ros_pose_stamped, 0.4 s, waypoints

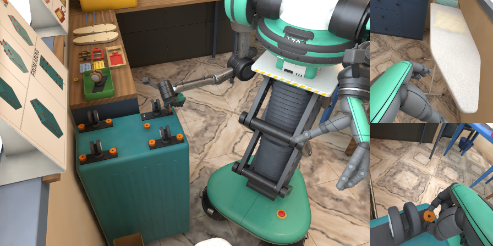R 199 -434 734, 4 -26 -97, -99 -13 0, 10, tips 12 29 124, 16 64 125, 6 44 67, -10 40 60, -21 40 54. L 484 212 1109, 59 -40 -70, -36 -91 21, 96, tips 15 12 123, 21 -106 124, 4 -106 125, -13 -107 122, -28 -104 102. Base. Camera 944 232 1568, -58 -45 -68, -60 80 -2
right_pose: {position: {x: 0.1987, y: -0.4340, z: 0.7340}, orientation: {x: 0.745, y: -0.654, z: 0.098, w: 0.085}}
right_gripper: {position: 0.0097}
right_thumb: {thumb_x: 0.0121, thumb_y: 0.0292, thumb_z: 0.1239}
right_index: {index_x: 0.0157, index_y: 0.0642, index_z: 0.1253}
right_middle: {middle_x: 0.0065, middle_y: 0.0437, middle_z: 0.0672}
right_ring: {ring_x: -0.0098, ring_y: 0.0400, ring_z: 0.0599}
right_little: {little_x: -0.0215, little_y: 0.0404, little_z: 0.0540}
left_pose: {position: {x: 0.4840, y: 0.2122, z: 1.1091}, orientation: {x: 0.913, y: -0.136, z: 0.348, w: 0.166}}
left_gripper: {position: 0.0960}
left_thumb: {thumb_x: 0.0151, thumb_y: 0.0120, thumb_z: 0.1231}
left_index: {index_x: 0.0211, index_y: -0.1056, index_z: 0.1242}
left_middle: {middle_x: 0.0040, middle_y: -0.1062, middle_z: 0.1253}
left_ring: {ring_x: -0.0126, ring_y: -0.1069, ring_z: 0.1215}
left_little: {little_x: -0.0281, little_y: -0.1044, little_z: 0.1022}
base: {forward: 0.0000, left: 0.0000, turn_left: 0.000}

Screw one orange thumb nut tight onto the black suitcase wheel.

right_pose: {position: {x: 0.1977, y: -0.4375, z: 0.7333}, orientation: {x: 0.935, y: -0.331, z: 0.121, w: 0.046}}
right_gripper: {position: 0.0151}
right_thumb: {thumb_x: 0.0121, thumb_y: 0.0240, thumb_z: 0.1240}
right_index: {index_x: 0.0158, index_y: 0.0670, index_z: 0.1248}
right_middle: {middle_x: 0.0064, middle_y: 0.0438, middle_z: 0.0684}
right_ring: {ring_x: -0.0101, ring_y: 0.0402, ring_z: 0.0599}
right_little: {little_x: -0.0208, little_y: 0.0398, little_z: 0.0539}
left_pose: {position: {x: 0.4832, y: 0.2111, z: 1.1093}, orientation: {x: 0.913, y: -0.137, z: 0.348, w: 0.166}}
